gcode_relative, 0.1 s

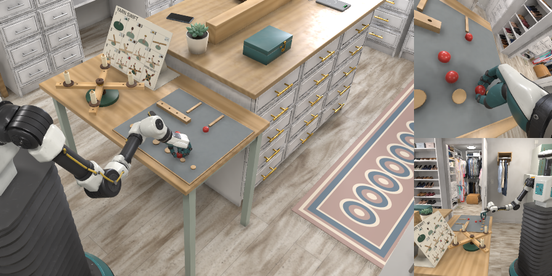R 457 -486 824, 0 -1 -100, 51 -86 1, 20, tips 15 28 124, 24 64 125, 6 63 126, -10 40 59, -21 40 54. Base. Camera -742 -827 2088, 72 13 -69, 20 -98 2

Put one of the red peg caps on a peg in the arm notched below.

G91 G1 X0.0 Y0.0 Z0.0 A0.0 B0.0 C0.0 S5.5
M100 (thumb) -0.7 1.0 0.3
M100 (ring) 0.1 0.9 -1.0
